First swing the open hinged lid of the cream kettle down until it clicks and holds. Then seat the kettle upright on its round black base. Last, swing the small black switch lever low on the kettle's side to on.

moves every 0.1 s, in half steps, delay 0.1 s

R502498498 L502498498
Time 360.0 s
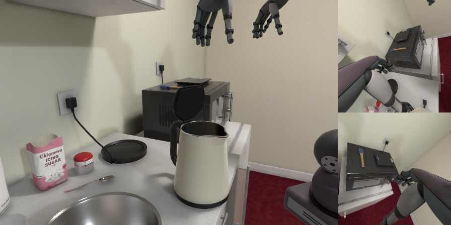C515 R600481485500600500467500594114t515476637i521609641m504609641r487610636l472611618e684478435 L535491418500600500533500406114t515524637i521391641m504391641r487390636l472389618e602480341

R502502498 L502502498
R502512498e500514500 L502512498e500514500
R504528501e500528500 L504526501e500528500
R504544501e502544500 L504542501e500544500
R504558501e506550499 L504556501e503552497
R502564498e510552500 L502564498e503556495
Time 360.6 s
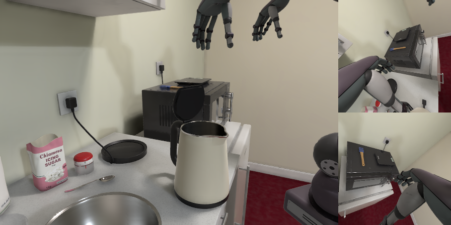C515 R600485485500600500467500594114t515476637i521609641m504609641r487610636l472611618e684481435 L535494418500600500533500406114t515524637i521391641m504391640r487390636l472389618e602483341

R502562498e508552500 L502562498e503556497
R502556498e504554499 L502556498e502554498
R504552499e502554498 L504554499e502554500
R504550499e498556500 L504550499e500554500
R504550499e498556500 L504550499e500556500
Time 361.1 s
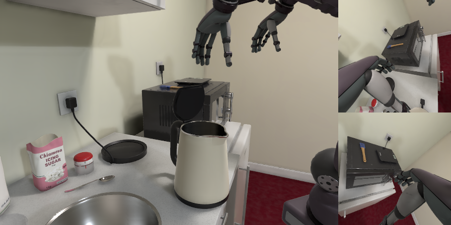C515 R600498485500600500467500594114t515476637i521609641m504609641r487610636l472611618e685492435 L535507418500600500533500405114t515524637i521391641m504391640r487390636l472389618e602494340

R502554498e500556500 L502552500e500556500
R502554498e500556500 L502554500e500556500
R502554498e500556500 L502554500e500556500
R502554498e500556500 L502554498e500556500
R502554500e500556500 L502552498e500556500
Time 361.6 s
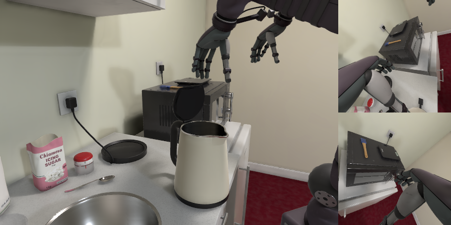C515 R600509485500600500467500594114t515476637i521609641m504609641r487610636l472611618e685503435 L535518418500600500533500406114t515524637i521391641m504391641r487390636l472389618e602505340

R502550500e498556500 L502550498e500554502
R504540501e490556500 L502540498e497552503
R504526499e490544500 L504526501e497540505
hold
R502504498
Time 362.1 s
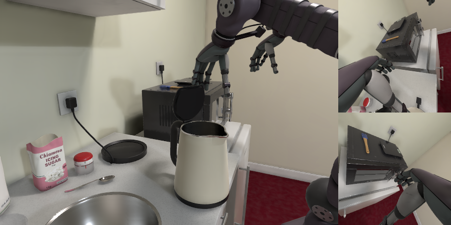C515 R600518485500600500467500594114t515476637i521609641m504609641r487610636l472611618e684514435 L535528418500600500533500406114t515524637i521391641m504391641r487390636l472389618e602516341

L502500498
hold
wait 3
Lt500503499i500496498m500498499
Lt500511494i500488492m500492495r500495497l500498499
Lt500517490i500481487m500487491r500492495l499492495
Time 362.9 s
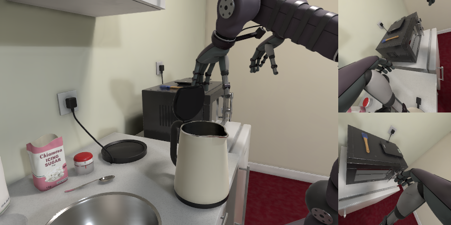C515 R600519485500600500467500594114t515476637i521609641m504609641r487610636l472611618e684515435 L535528418500600500533500406114t515526637i521389639m504389640r487390636l472389618e602517341

Lt500519485i500486489m500484488r500482488l498484489
Lt500513488i500487490m500483487r500480486l498482485
Lm500489492l498488490
Lm500494496r500493494
Ll499496496
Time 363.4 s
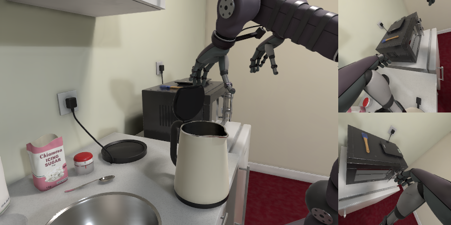C515 R600519485500600500467500594114t515476637i521609641m504609641r487610636l472611618e684515435 L535528418500600500533500406114t515547621i521368624m504368624r487367621l470372606e602517341

L502500498500498500500l500496496
L499500487502490502500
L494502474505478503500
L486502454507464506500l500499499
L482502443511454507500
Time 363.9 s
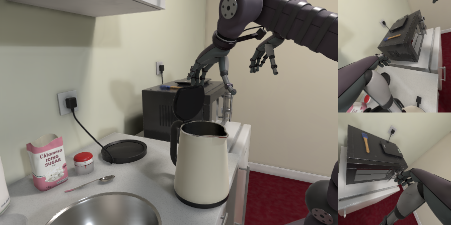C515 R600519485500600500467500594114t515476637i521609641m504609641r487610636l472611618e684515435 L535529416499600501539502408114t515548620i521367623m504367623r487366619l469366600e603517340

L478504435510446509500
L480504436510446509500
L481502440508450508500
L486502452509460506500
L491500469505474505500
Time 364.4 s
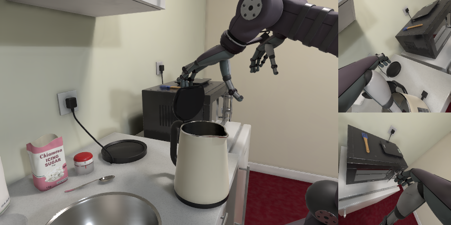C515 R600519485500600500467500594114t515476637i521609641m504609641r487610636l472611618e684515435 L530529404493600507568510428114t515548620i521367623m504367623r487366619l469366600e617519337

L497500485
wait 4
L502498498
L504498499
hold
hold
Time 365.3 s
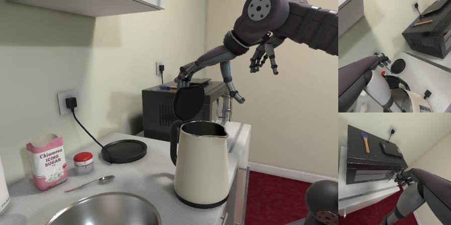C515 R600519485500600500467500594114t515476637i521609641m504609641r487610636l472611618e684515435 L529530401491599508574512434114t515548620i521367623m504367623r487366619l469366600e622520337

hold
hold
L525496479497492495500
L548494460495486493500e526516477
L567490441492482490500e531526464
L572492435492482490500e522534450
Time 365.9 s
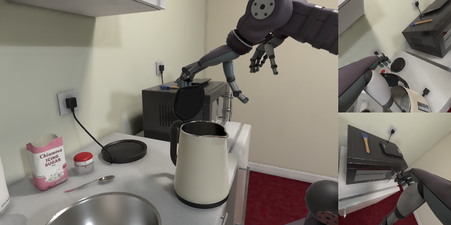C515 R600519485500600500467500594114t515476637i521609641m504609641r487610636l472611618e684515435 L530530400492599507575511435114t515548620i521367623m504367623r487366619l469366600e624521336

L571502432491482488500e522536450
L571516434491480488500e522540448
L565538441491480488500e519544445
L559554450491480488500e520546447
L545566463492482488500e517544453
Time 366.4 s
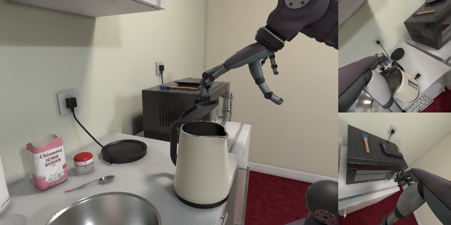C515 R600519485500600500467500594114t515476637i521609641m504609641r487610636l472611618e684515435 L546531385499600500585501447114t515548620i521367623m504367623r487365619l469366600e629528326

L533570475494486490500e510540457
L520568486495492493500e508534465
L510564494e508528473
L504560499
L502560498
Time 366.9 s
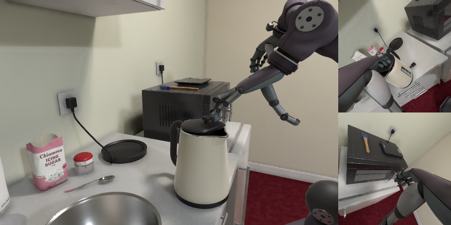C515 R600519485500600500467500594114t515476637i521609641m504609641r487610636l472611618e684515435 L553543380506600497589494454114t515548620i521367623m504367623r487365619l469366600e631536317

L500552500
L498544502496500489500m500502505
Lm500504507
Li500503503m500505508
Li500504503m501505509
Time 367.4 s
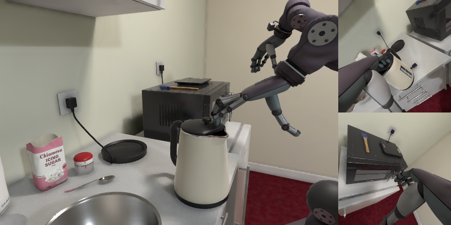C515 R601519484500600500467500594114t515476637i521609641m504609641r487610636l472611618e684515435 L553548380496600501589503455114t515548620i521364621m504363618r487365619l469366600e636542314

Li500505504m501506510
Lm501507510
L496512501487500476500m501507510
L497478503481500477500i501505502m501508510
L494456517468500480500i501504502m501509510
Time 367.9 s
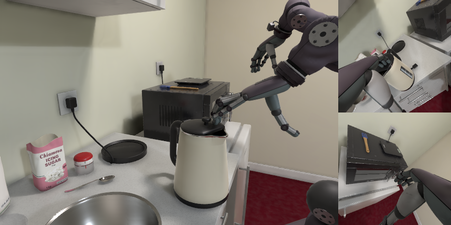C515 R601519484500600500467500594114t515476637i521609641m504609641r487610636l472611618e684515435 L553548380495600501589505455114t515548620i521366624m503364621r487365619l469366600e636542314

L492452543454502487500i500500499
L493462568439502498500i500497498
L492480588428504508500m500497496
L490500596423504513500m500495493
L487514593421506515500m500495494
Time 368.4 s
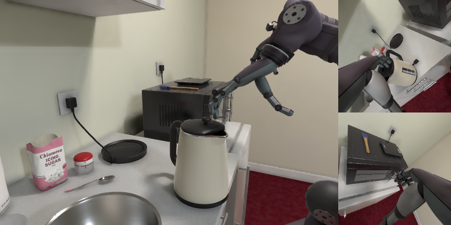C515 R600519485500600500467500594114t515476637i521609641m504609641r487610636l472611618e684516435 L552540387498595469589487456114t515548620i521367623m504372630r487365619l469366600e627527328

L481528582420506517500
L477542566420506519500
L470558549420506519500
L464574531420506519500
L460582513422506517500
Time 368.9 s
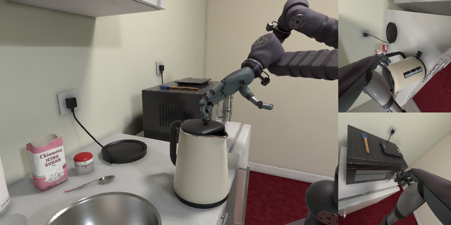C515 R600519485500600500467500594114t515476637i521609641m504609641r487610636l472611618e684515435 L547543400488568427590476463114t515548620i521367623m504367624r487365619l469366600e615514349

L455584500425506516500
L452568485435506514500
L450544468452504512500
L448520457465504508500
L448506451472504506500
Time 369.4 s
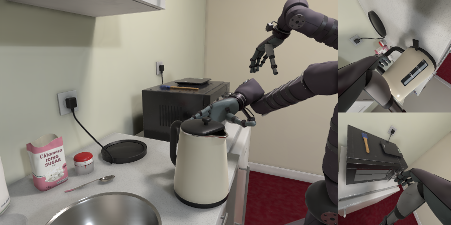C515 R600519485500600500467500594114t515476637i521609641m504609641r487610636l472611618e684515435 L537557400479517404592470475114t515548620i521367623m504367624r487365619l469366600e601511362

L446500451476502505500
L446498451483502504500
L447498445489500504500
L454498442
L465498449
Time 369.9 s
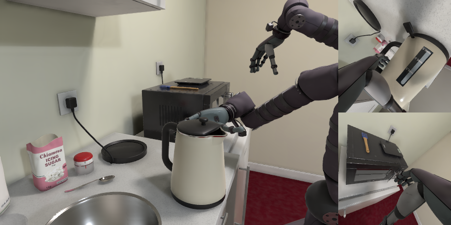C515 R600519485500600500467500594114t515476637i521609641m504609641r487610636l472611618e684515435 L525557390477501403593469478114t515548620i521366623m504367624r487365619l469365599e602511362

L481498465
Li499501501
Li500501501
Ll500502502
hold
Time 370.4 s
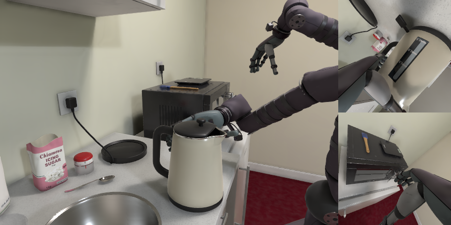C515 R600519485500600500467500594114t515476637i521609641m504609641r487610636l472611618e684515435 L521557384477500403593469478114t515548620i521366623m504367624r487365619l469365599e605511361

Lt502498504i502504505m500504506r498504506l499498498
Lt500493508r498505506l498497496
Lt499485512i502504505m499509505r498513506l498498497
Lt496487509i501504505m498510505r497513505l499499499
Lt495486508i501505505m497505505r495510505l501502503
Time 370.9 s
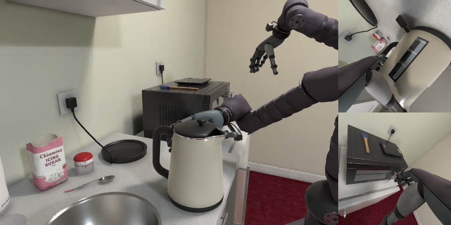C515 R600519485500600500467500594114t515476637i521609641m504609641r487610636l472611618e684515435 L521557384477500403593470478114t515541628i522367627m504372629r485372625l467363596e605511361

Lt496472511i500505505m498505505r501504505l501502503
L502496498500500500500t497467510i499506504m499505505r502504505l501501501
Lt499466507i500514505m500508504r502512504l500499499
Lt497465505m500508504r500514503
Lm500510504r499510502
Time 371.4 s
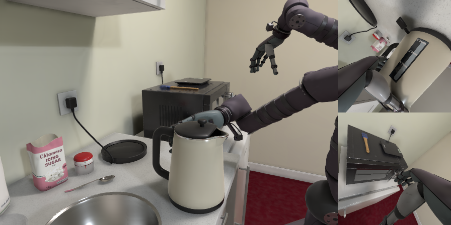C515 R600519485500600500467500594114t515476637i521609641m504609641r487610636l472611618e684515435 L521557384477500403593469478114t511517639i522369631m501378636r487379631l468365599e605511361

Lt498467506r499506501
Lt498468506i501516506r498505501
Lt500469506m501511502r498504501
Lt501470506
hold
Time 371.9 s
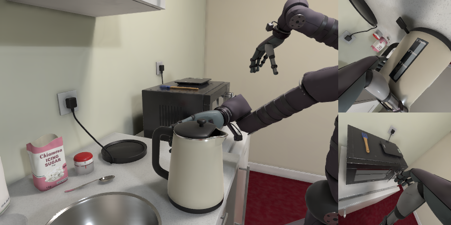C515 R600519485500600500467500594114t515476637i521609641m504609641r487610636l472611618e684515435 L521557384477500403593470478114t511515639i522369630m501378637r487381630l468364597e605511361

L500494498
L500488498498500500500
L502476498
L502458498496500501500
L504442499493500503500
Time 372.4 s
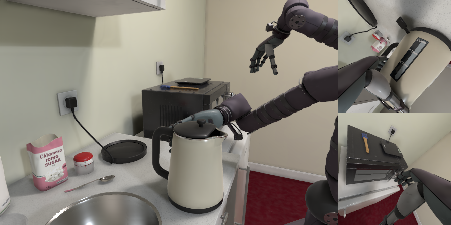C515 R600519485500600500467500594114t515476637i521609641m504609641r487610636l472611618e684515435 L520556384477499403592468479114t514515640i523368630m502378637r488380630l468364597e605511361

L504430501493500505500t501472505
L504434499493500505500t499472505i500519508
Lt496472505
Lt492473505
L504488499t491473505
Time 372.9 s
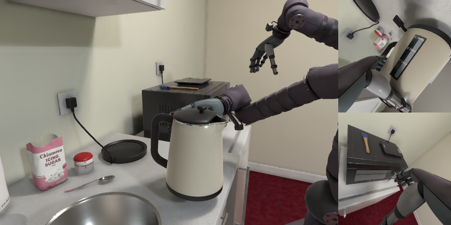C515 R600519485500600500467500594114t515476637i521609641m504609641r487610636l472611618e684515435 L520545384477495403592467480114t519513640i523367629m503377637r489380630l468364597e608511359

Lt490472505
hold
L502494500
L495494511502506502500
L486494524500514502500
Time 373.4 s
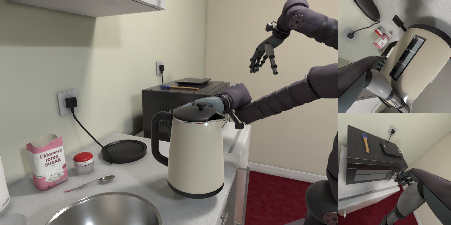C515 R600519485500600500467500594114t515476637i521609641m504609641r487610636l472611618e684515435 L521545384477495403592467480114t515514641i523367629m503376637r489379630l468364597e608511359

L470494549500528502500
L457494572502540502500
L446494592502548502500
L442494602502550502500
L439494605502550502500
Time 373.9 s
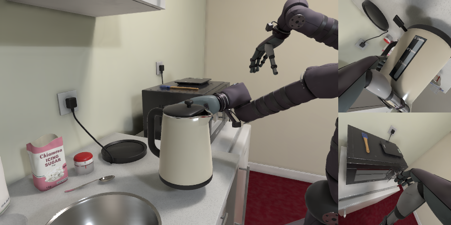C515 R600519485500600500467500594114t515476637i521609641m504609641r487610636l472611618e684515435 L513545395459495409587467463114t515513641i523367629m503376637r489379630l468364597e605511360

L439494607502550502500
L437494607502548502500
L433494604502546502500
L428494600502542502500
L422492597502540502500
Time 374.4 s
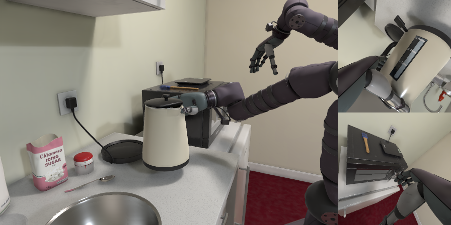C515 R600519485500600500467500594114t515476637i521609641m504609641r487610636l472611618e684515435 L500545415434495425571466439114t515513641i523367629m503376637r489379630l468364597e596512362

L417492594502538502500
L409492586502534502500
L400492578503532503500
L394492570503530503500
L390490559503526503500
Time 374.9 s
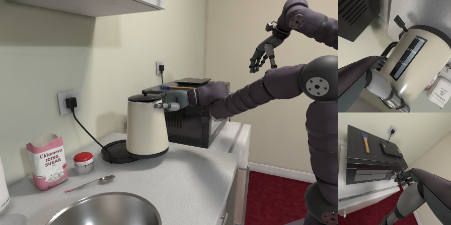C515 R600519485500600500467500594114t515476637i521609641m504609641r487610636l472611618e684515435 L480546438415496447551466421114t515513641i523367629m503376637r489379630l468364597e584514368

L393490547502522502500
L411490531502516502500
L434490520502512502500
L465488508
L485486503
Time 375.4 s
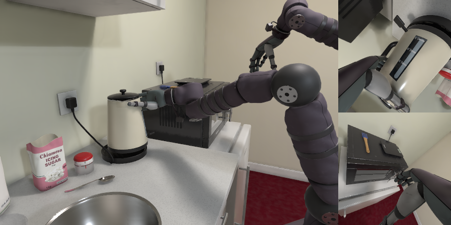C515 R600519485500600500467500594114t515476637i521609641m504609641r487610636l472611618e684515434 L459547448409496459539466415114t515513641i523367629m503376637r489379630l468364597e572518374

L497488497503502503500
hold
hold
hold
L506500493505500505500
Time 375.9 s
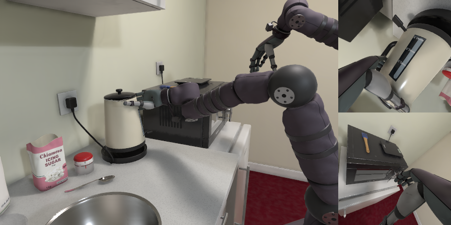C515 R600519485500600500467500594114t515476637i521609641m504609641r487610636l472611618e684515434 L457546449408496461538466414114t515513641i523367629m503376637r489380630l468364597e571518374

L507512487509500506500
L507520487
L506518491
L503514497504498499500
L502510498505498495500
